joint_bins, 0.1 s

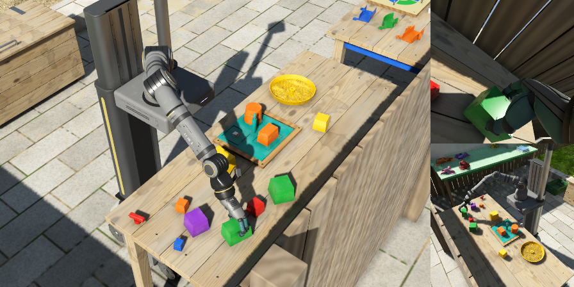R joints 48 68 37 65 -58 23 26, 622 -259 63, 0 0 -100, 94 -34 0, 48, tips 12 8 104, 18 69 105, 3 69 105. Torso joints 576. Base. Camera 1181 -1033 1335, -46 56 -69, 78 63 -2

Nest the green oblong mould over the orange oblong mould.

129 113 128 146 126 126 139 106 128 128 128 128 128 128 128 128 128 128 128 128 128
